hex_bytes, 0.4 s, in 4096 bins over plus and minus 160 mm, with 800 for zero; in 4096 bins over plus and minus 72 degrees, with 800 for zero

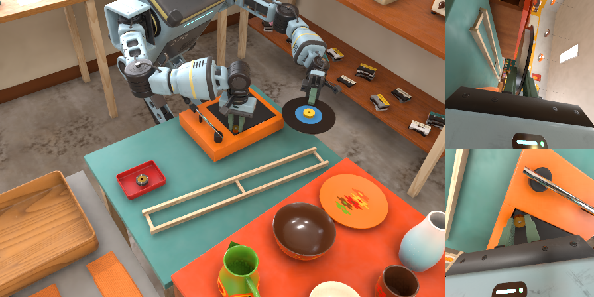R 69 955 1023, 0 100 0, -96 0 28, 22. L 320 898 1080, -27 1 -96, 1 -100 -1, 13. Camera 1030, 2 72 69, 100 -3 0

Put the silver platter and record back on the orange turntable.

80580A8017FB7F3D25A957FF800801800800800FFF
